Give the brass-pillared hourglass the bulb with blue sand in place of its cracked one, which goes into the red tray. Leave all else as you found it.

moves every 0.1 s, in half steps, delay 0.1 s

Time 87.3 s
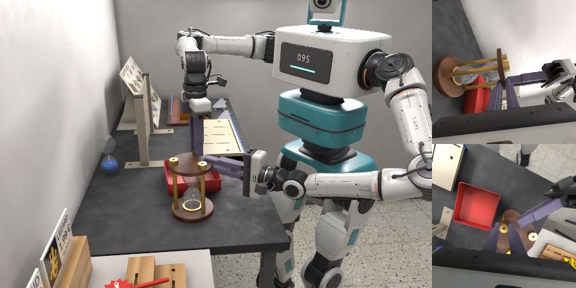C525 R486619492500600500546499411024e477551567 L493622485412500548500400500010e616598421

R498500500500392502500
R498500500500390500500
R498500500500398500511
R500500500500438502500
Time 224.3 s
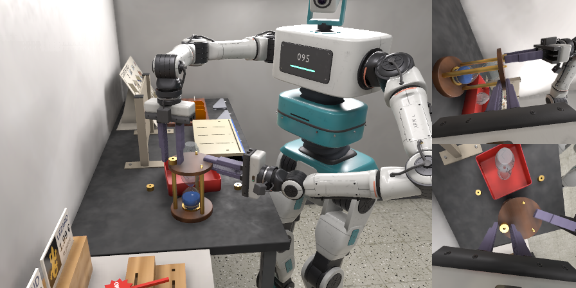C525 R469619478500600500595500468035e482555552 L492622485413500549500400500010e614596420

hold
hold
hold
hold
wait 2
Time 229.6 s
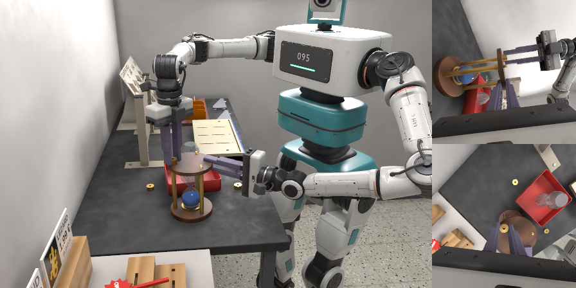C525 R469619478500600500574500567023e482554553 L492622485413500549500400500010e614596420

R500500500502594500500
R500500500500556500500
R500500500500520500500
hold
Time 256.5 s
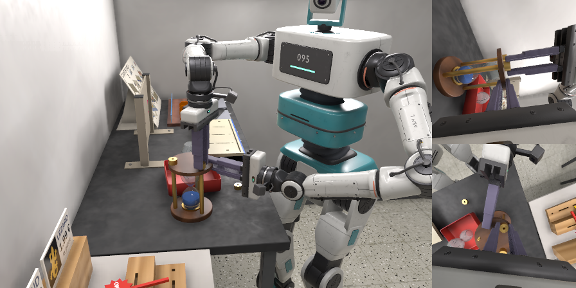C525 R490619472500600500449500414023e485555547 L492622485413500550500400500010e614595420

R500500502502610500500
R500500502502610500500
R500500502500610500500
R500500502500610500500e500490500
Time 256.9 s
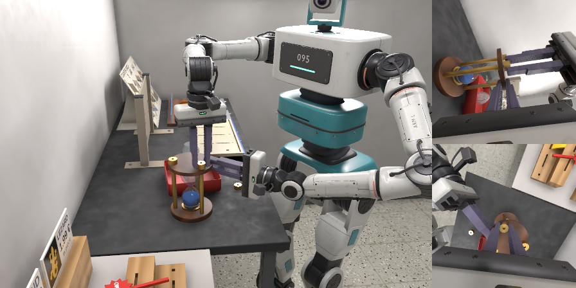C525 R490619472500600500402500480023e486554547 L492622485413500550500400500010e614596420

R500500502500610500500
R500500502500610500500
R500500502500610500500
R500500502500610498500
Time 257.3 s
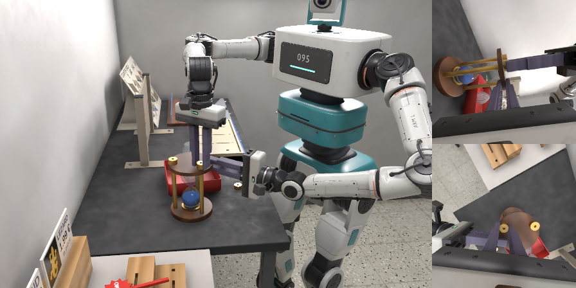C525 R490619472500600500419500559023e485553547 L492622485413500550500400500010e614595420

R500500502500610498500
R500500500500610498500
R500500500500610498500
R500500500500610498500
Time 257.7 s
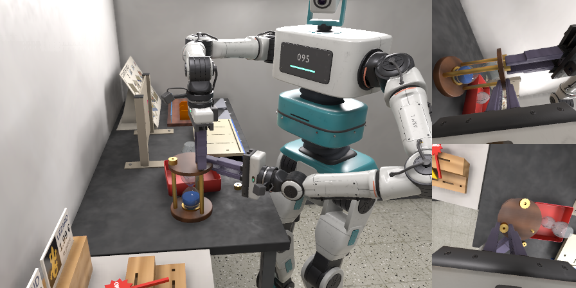C525 R490619472500600500490500599023e485552547 L492622485413500550500400500010e614595420

R500500500500610500500
R500500500500610500500
R500500500500610500500
R500500500500602500512
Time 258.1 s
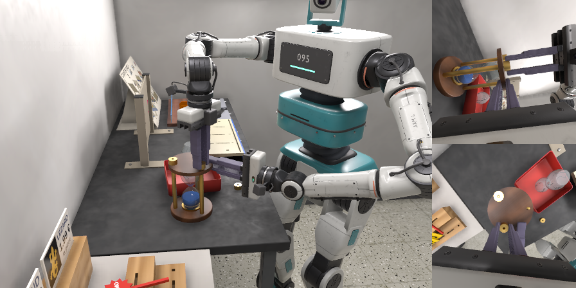C525 R490619472500600500567500575023e485552547 L492622485413500550500400500010e614595420

R500500500500562500500
R500500500500522500500
hold
hold
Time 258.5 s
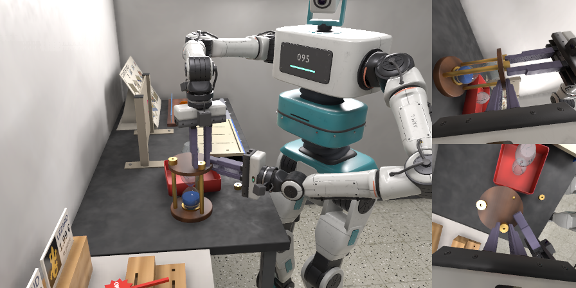C525 R490619472500600500594500534027e485551547 L492622485413500550500400500010e614595420

hold
hold
hold
R500500500500454500500
R500500500500408500500
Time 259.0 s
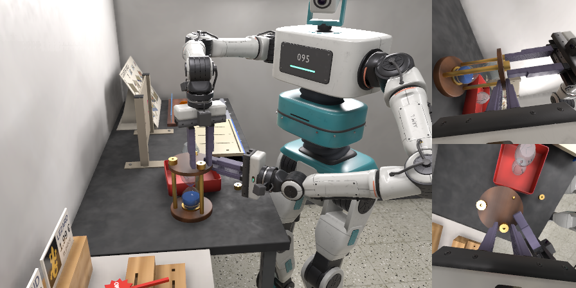C525 R490619472500600499592500538035e485551547 L492622485413500550500400500010e614595420

R500500500500392500500
R500500500500390500500
R500500500500390500500
R502500500500390500500
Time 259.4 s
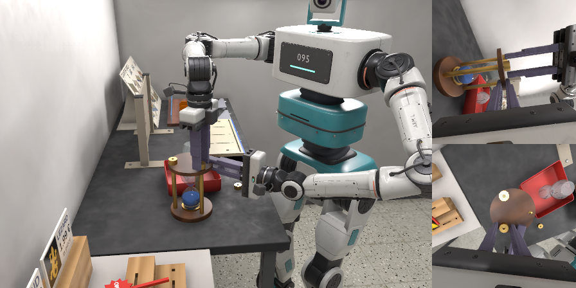C525 R490619472500600500535500594035e485552547 L492622485413500550500400500010e614595420

R502500500500390500500
R500500500500390500500
R498500500500390500500
R500500500500390500500
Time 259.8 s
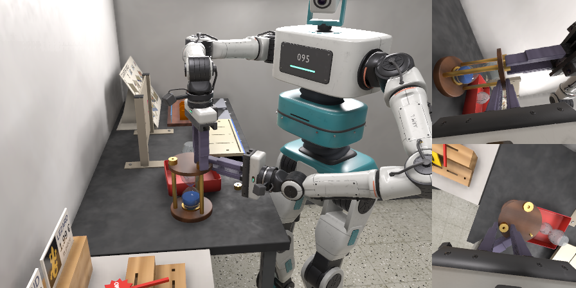C525 R490619472500600500454500589035e486553547 L492622485413500550500400500010e614595420

R500500500500390500500
R500502500500390500500
R500502500498390500500
R500500500498390500500
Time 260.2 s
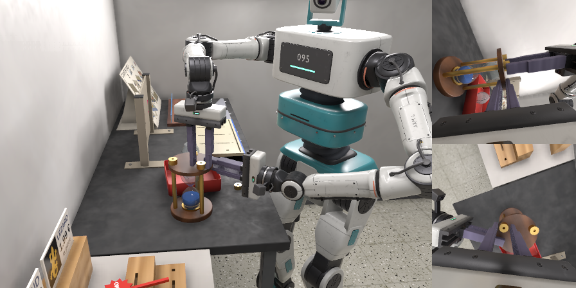C525 R490619472500600500403500526035e486554547 L492622485413500550500400500010e614595420

R498498500500390500500
R500500500502390500500
R500500500500390500500
R500500500500390500500
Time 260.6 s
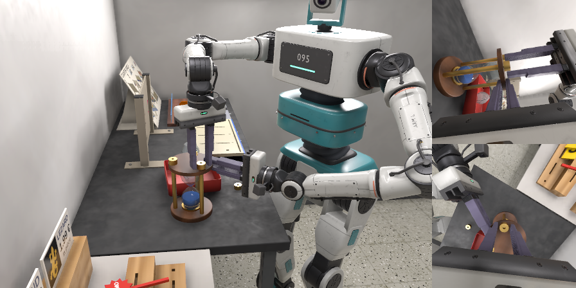C525 R490619472500600500416500446035e485554547 L492622485413500550500400500010e614595420

R500500500500390500500
R502500498500390500500
R500500500500392500500
R500500500500390500500
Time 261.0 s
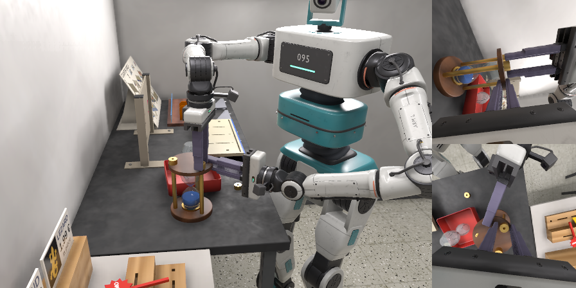C525 R490619472499600500484500401035e485555547 L492622485413500550500400500010e614595420

R500500500500390500500
R500500500500390500500
R500500500500390500500
R500500500500390500500
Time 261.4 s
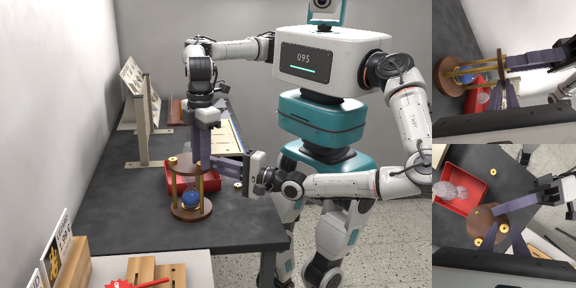C525 R490619472500600499562500422035e485555547 L492622485413500550500400500010e614595420

R500500500500392500500
R500500500500400500500
R500500500500438500500
R500500500500478500500
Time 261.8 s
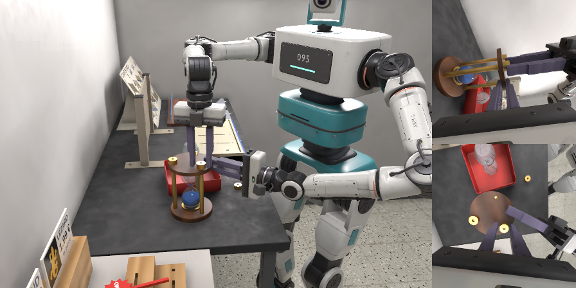C525 R490619472500600499599500486035e485555547 L492622485413500550500400500010e614595420

hold
R500500500500500500465
hold
hold
